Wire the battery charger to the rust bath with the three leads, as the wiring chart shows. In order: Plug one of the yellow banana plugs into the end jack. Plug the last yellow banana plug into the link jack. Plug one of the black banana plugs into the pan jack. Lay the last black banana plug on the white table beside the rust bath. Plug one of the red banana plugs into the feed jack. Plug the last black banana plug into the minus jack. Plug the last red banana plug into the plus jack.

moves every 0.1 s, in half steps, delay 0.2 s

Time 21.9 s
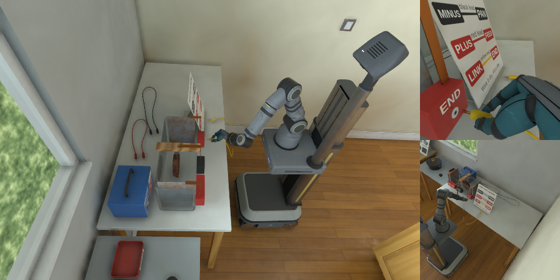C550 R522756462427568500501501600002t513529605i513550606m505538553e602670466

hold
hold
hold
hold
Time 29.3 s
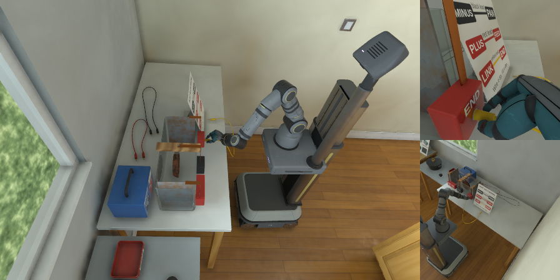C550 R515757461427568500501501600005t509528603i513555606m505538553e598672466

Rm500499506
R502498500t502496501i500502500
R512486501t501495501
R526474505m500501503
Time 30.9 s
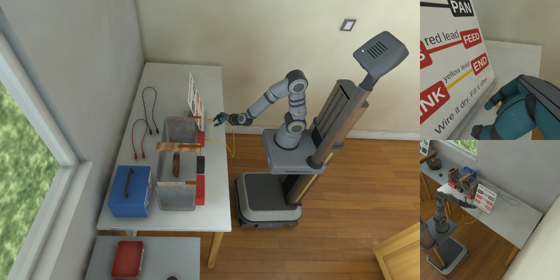C550 R527760502431572492489500599016t512519604i513559606m505536562e611666477

R546512581500488496500
R538506560500490496500
R525502535
R510500517500496498500
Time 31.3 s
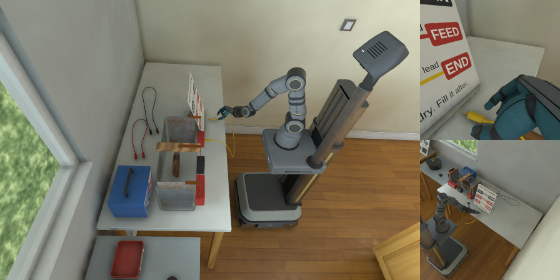C550 R535763518434574488482500598016t512519604i513559606m505536562e613665481

hold
hold
hold
hold
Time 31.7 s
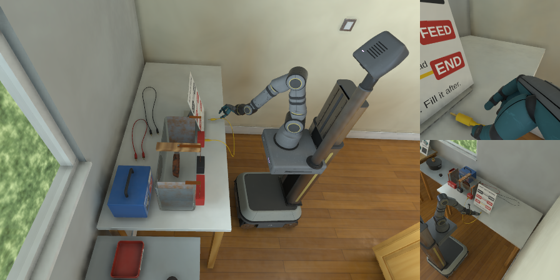C550 R536763519434574487481500598016t512519604i513559606m505536562e613665482

R500500500
R494504501t500502500i499499500
R480512502498502500500
R463522504498504500500
R451532505496506500500
R449538507496506500500
R457540506496506500500
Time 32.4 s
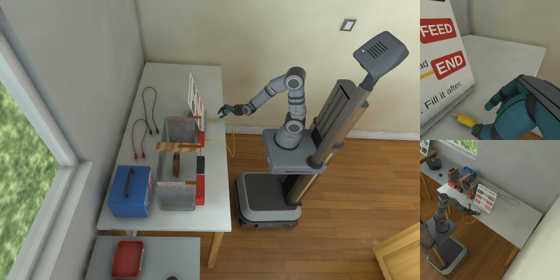C550 R532765519434574487482501598014t513521604i512559606m505536562e608667483

R472540503
R486536501
R494528501
hold
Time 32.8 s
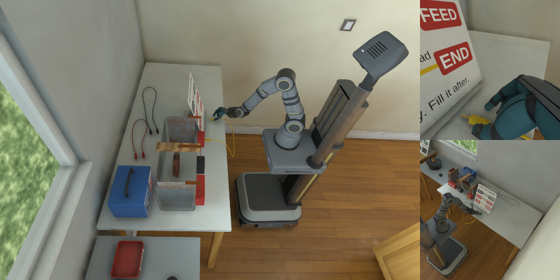C550 R525772520434574488485503599014t513521604i512559606m505536562e599671486

hold
R500506500
Rt500505500i500494500
hold
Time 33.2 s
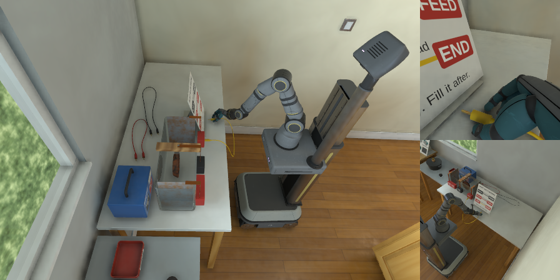C550 R525774520434574488485502599013t513521604i513558605m505536562e598672486

Ri500494500
Rt500504500i500492499
Rt500504500i500492499
Rt500504500i501492499
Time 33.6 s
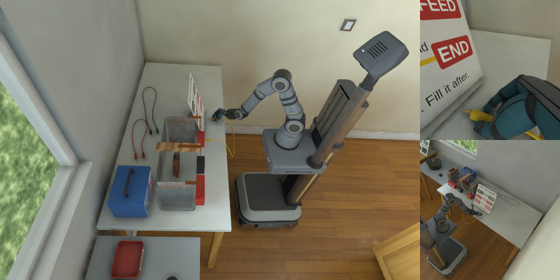C550 R525774521434574489485502599007t513526605i513554606m505536562e598672486

Rt500503499i500495499
Rt501513495i502486494m500500498
Rt502522491i504477489m500500497
Rt503525489i505474487
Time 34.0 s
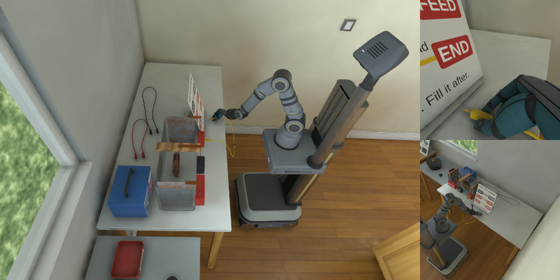C550 R525774520434574488485502599002t513528604i513549605m505536561e598672486

Rm500500497
R500500498t503525489
Rm500500497
hold
R498500500t502523490i504477489m500500497
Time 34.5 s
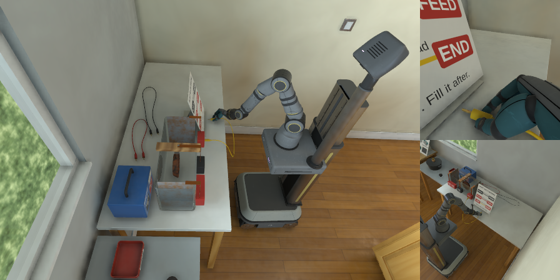C550 R525774520434574488485502599001t513529604i513549605m505536558e598672486

Rt501515494i503485494
Rt501511496i502489496m500500498
Rm500500498
Rm500501498
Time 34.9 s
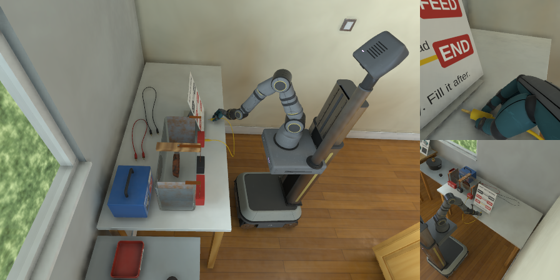C550 R525774520434574488485502599002t513528604i515549605m505537555e598672486

R500492500
R500474500
R501452492
R501432474
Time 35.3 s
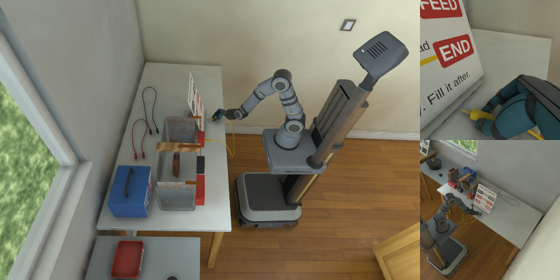C550 R525773520434574488485503599003t513528604i514549605m505537553e599672486

R499426448
R500432416
R499446391
R501456373500500500500t502514496i501486495
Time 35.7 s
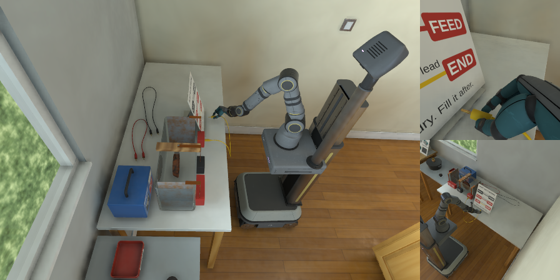C550 R525761513434574488485502599003t513528604i514549605m505538553e609666480

R499460369500502500500t503517494i502483493
R501462367t503520493i503481492
R501462367500504498500t503522491i504478490
R501464365500506498500t503524489i505476488
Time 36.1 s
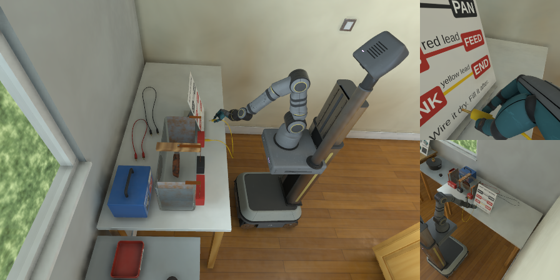C550 R526754492434574489486502599002t513529604i513549605m505538553e616664475

R501466365500508498500t503525488i505475487
R499470365500510498500
R500476363500510498500t503524489
R498486363500512498500
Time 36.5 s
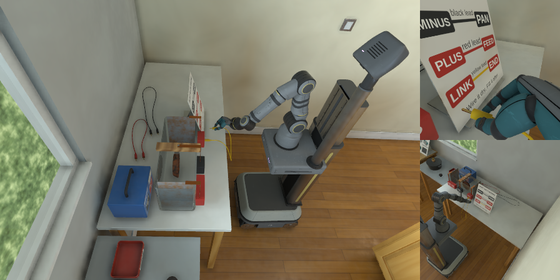C550 R526749473434574491489501599001t513529604i513549605m505538553e617664471

R498498361500512500500t503519492i504480491
R496508363500512500500t501511496i502487495
R496514361500512500500t501510497i502488496
R494516363500512500500t501512496i502487495
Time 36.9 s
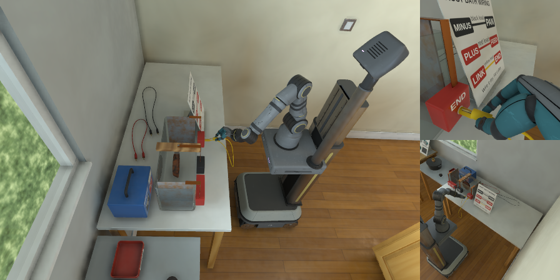C550 R526747451434575496496501600002t513529604i513549605m505538553e608667464

R494518363500510500500t502516495i503485494
R494518363500508500500t502519493i503482492
R495520365500506500500t503521492i504480491
R495520365500502500500t503523490i502477489
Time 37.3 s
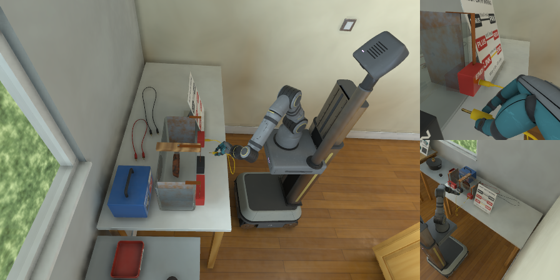C550 R525749428434575501502501600002t513528604i514549605m505538553e598676452

R493520367t506525489i502475487
R493518373500494500500
R489518392500494500500i505476488
R484520422500494500500t505525488
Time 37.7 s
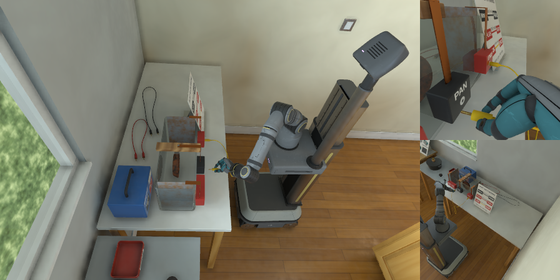C550 R525753403434575503504500600002t512529604i513549605m505538553e592690438

R481520454
R484512478500496502500
Rt505523490i505477489
R496500500t504516494i503484493
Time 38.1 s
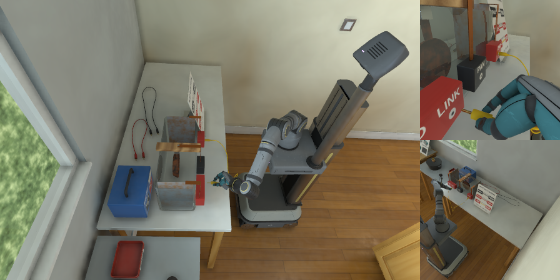C550 R523756392435576502502500600001t513529604i513549605m505537553e591701431

Rt503511496i502489496
hold
hold
Rt501511497
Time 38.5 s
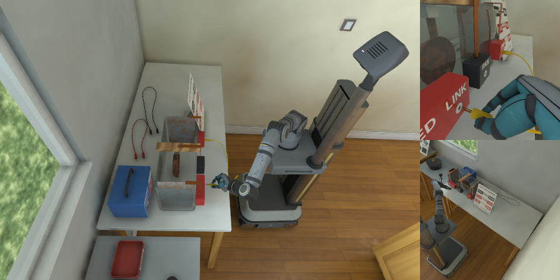C550 R522757392434575501501500600002t514529604i513550605m505538553e591701431

hold
hold
hold
hold
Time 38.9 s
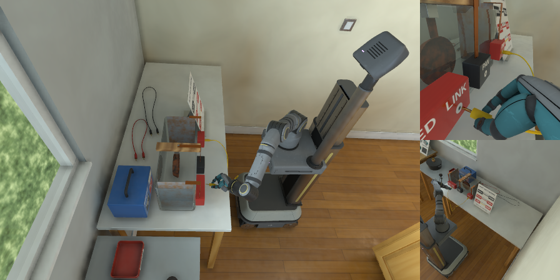C550 R522757392434575501501500600003t514528604i513549605m505538553e591701431

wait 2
R498500504498496496500
R496500504499492494500
R493500505499492494500t500512496
R492500503
R492498501
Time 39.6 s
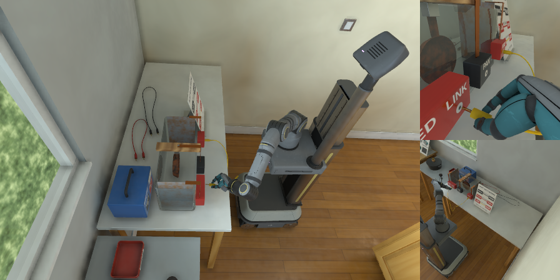C550 R522757392436577498498500600003t514528604i513549605m505538553e590700432

R492496499
R494496501
R494498501
hold
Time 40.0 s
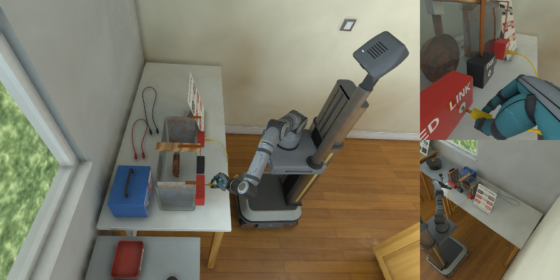C550 R520757392436577498497500600003t513528604i513550605m505538553e590700432

hold
hold
hold
R496500504
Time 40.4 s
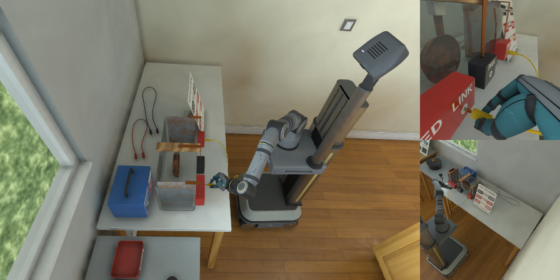C550 R520757392436577498497500600003t513528604i513550605m505538553e590701432

R491498505t501517493i503483493
R485498505t502519492i504481491
R484498502t502520492i503480491
R480500502t503524490i505476489
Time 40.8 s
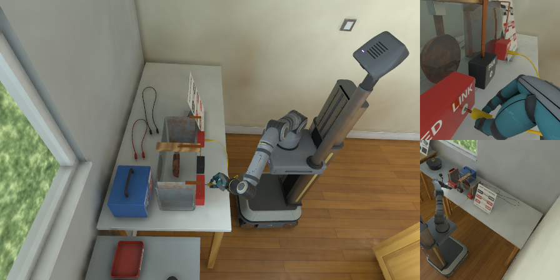C550 R519757392436577498497500600002t513529604i513550605m505538553e590701432

R478500502t505527487i506472486
R478500500t505531484i506468482
R476500500t507534481i508465478
R474502499500498500500t507537477i509463474
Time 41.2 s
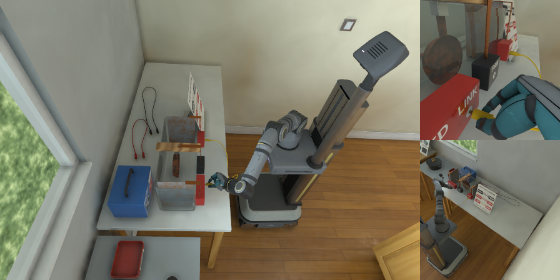C550 R517757392437577498497500600001t512530604i513550605m505537553e589703431

R472502499t508538476i509461472
Rt509537476
hold
R492502503
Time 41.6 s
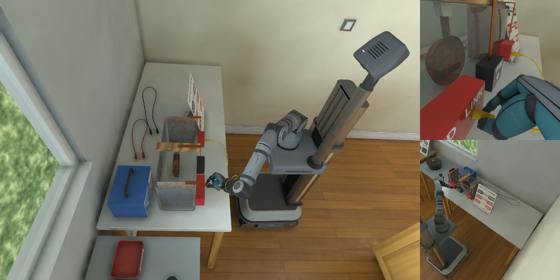C550 R515757392437578498497500600000t510531603i513550605m505537553e588706431

R499500506
R503500506
R505500507
R506500505
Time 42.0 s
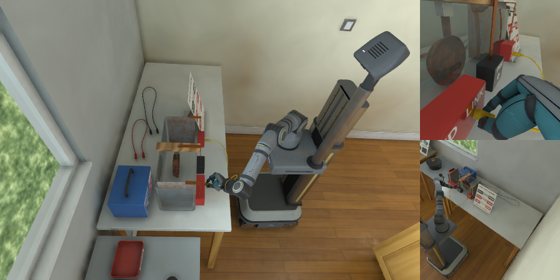C550 R515757392437577498497500600000t511531603i513550606m505537553e589704431

R504500504
Rt506537476
hold
hold
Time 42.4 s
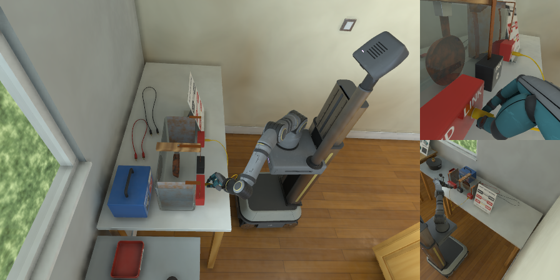C550 R516757392436577497496500600000t512531603i514550606m505537553e589703432

R500498502
hold
hold
hold
hold
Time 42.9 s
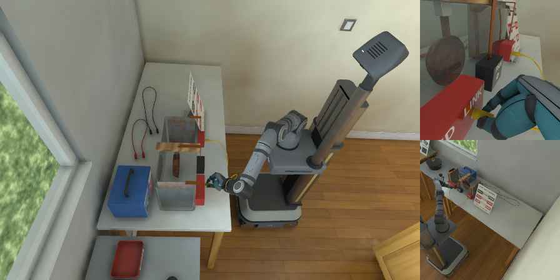C550 R516757392437577498496500600000t512531603i514550606m505537553e589703431

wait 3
Rt504528486i506470483
Rt501509497i502490497
Rt500499500i500501500
Ri500502500
Rt500499500i499502500
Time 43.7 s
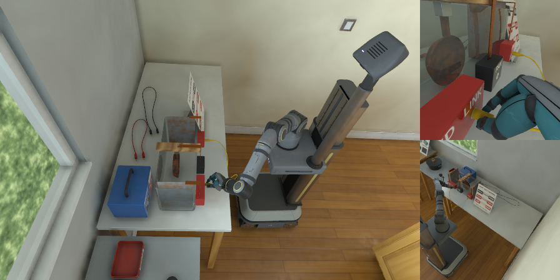C550 R516757392437577498496500600003t512529604i514552606m505537553e589703431

Rt500499500i499502500
Rt500495500i499504500m500500502
Rt501495500i500503499m500499504
Ri500501499
Rm500499505
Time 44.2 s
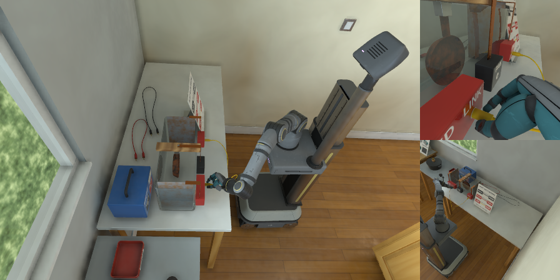C550 R516757392437577497496500600009t512525604i513556606m505537555e589703431

R502496502t500496500i499504500m500500504
R514482503i500504500
R525468507500498500500m500501503
R535458516500488500500m500500502
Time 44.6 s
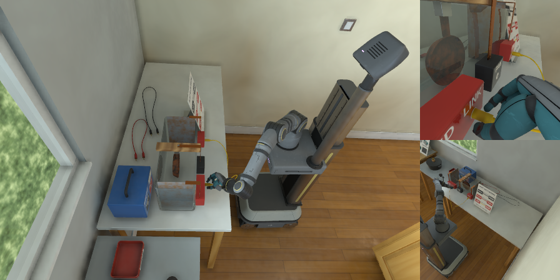C550 R516756392437577497496500600013t512521604i513558605m505536559e589703432

R535458530500476500500m500500502
R528470543498464500500
R519484554498456500500
R512496563498452500500
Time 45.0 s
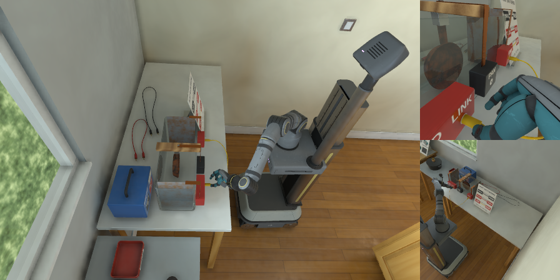C550 R521750394437577492488500599016t512520604i513560605m505536562e592689439

R509498573498450500500
R512498586498450500500
R512496602498452502500
R510496622497454506500
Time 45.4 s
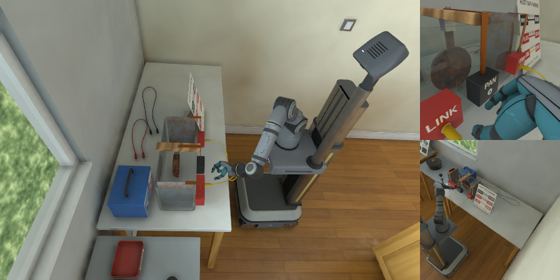C550 R523749404441576474462501592016t512520604i513560605m505537562e599675453

R508494638495458510500
R505496649495460510500
R506498645493460509500
R504500623495464506500
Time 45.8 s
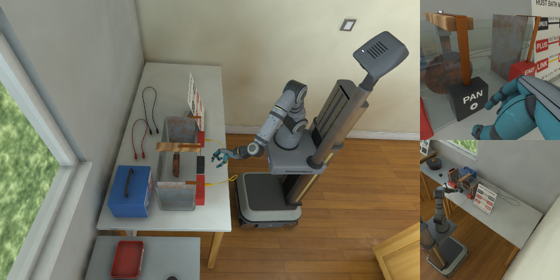C550 R524748422446573458439501579016t512520604i513560605m505537562e613666466

R505502595496468504500
R503500575498472502500
R501500568498474502500
R499500566498474502500
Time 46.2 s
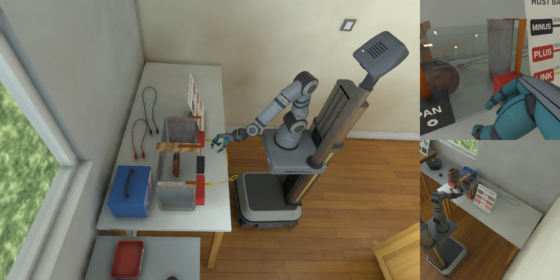C550 R525747443454569445423500564016t512520604i513560605m505537562e622663472

R500500564498474502500
R500500562498472502500
R503502571496468502500
R506506585494460501500
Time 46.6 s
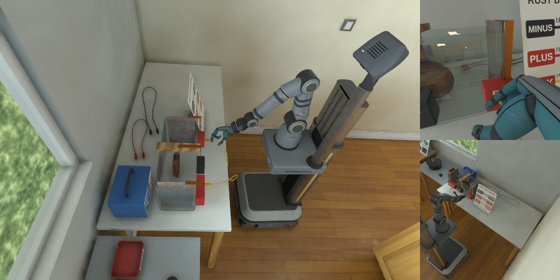C550 R525747452460568439416499554016t512520604i513560605m505537562e622663475

R510512598494454499500
R516516600494452499500
R517516588496458500500
R515514572496466500500
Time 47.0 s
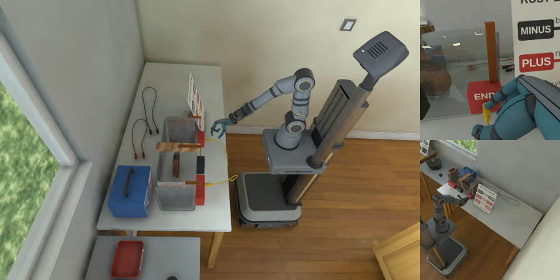C550 R526748466473566429406499535016t512520604i513560605m505537562e616664479

R510508545498478500500
R506504525
hold
hold
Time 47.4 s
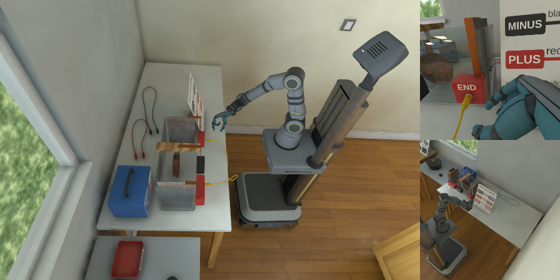C550 R529750477487564424401500517016t512520604i513560605m505537562e609667484

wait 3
R498500498
hold
hold
R498500500
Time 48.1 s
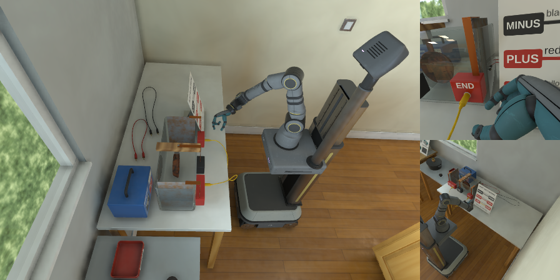C550 R529750477487564424401500517016t512520604i513560605m505537562e609667484

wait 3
B500499500
B500493500
B501483499
B501470499
